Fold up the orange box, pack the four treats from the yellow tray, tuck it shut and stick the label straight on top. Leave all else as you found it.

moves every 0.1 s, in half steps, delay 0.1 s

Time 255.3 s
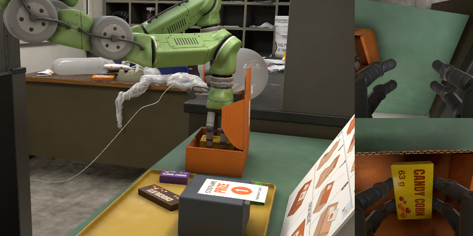C512 R531581542500600506523494597050t519466646i518532646m482533646r482467646e461510506 L535548594520598495522500597052t518534647i518466647m482465646r482535646e453516581

R503528513
R500520504
hold
R498500499
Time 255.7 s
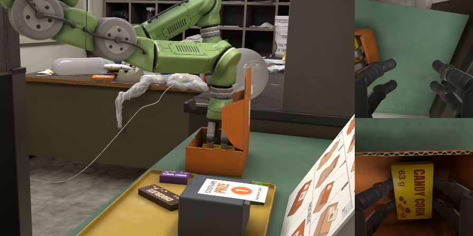C512 R532587545501600507523493597050t519467646i518532646m482533646r482467646e462511508 L535548594520598495522500597052t518534647i518466647m482465646r482535646e453516581

hold
hold
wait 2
R497498496
hold
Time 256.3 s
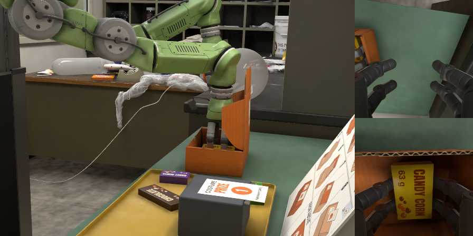C512 R532587545501600507523493597050t519467646i518532646m482533646r482467646e462511508 L535548594520598495523500597052t518534647i518466647m482465646r482535646e453516581

R497498496
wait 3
Rt500506499i500491498m500491498r500509498
Rt500501500i500499500m500499500r500501500
Rt500499500i500501500m500501500r500499500
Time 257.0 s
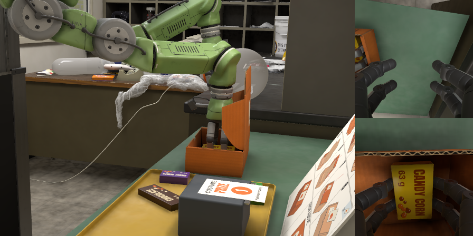C512 R532587544501600507523493597051t519466646i518533646m482533646r482467646e462512507 L535548594520598495523500597052t518534647i518466647m482465646r482535646e453516581

Rt500498500i500501500m500501500r500499500
Rt500498500i500502500m500502500r500498500
Rt500497500i500502500m500502500r500497500
Rt500498500i500502500m500502500
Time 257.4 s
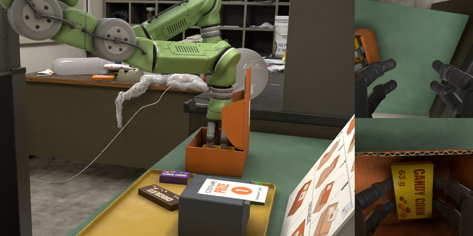C512 R532587544501600507523493597055t519464646i518535646m482536647r482465646e462512507 L535548594520598495523500597052t518534647i518466647m482465646r482535646e453516581

Rt500499500i500502500m500502500
R496488498i500502500
R496470498
R491446487498500499500e490506493 Le502498501
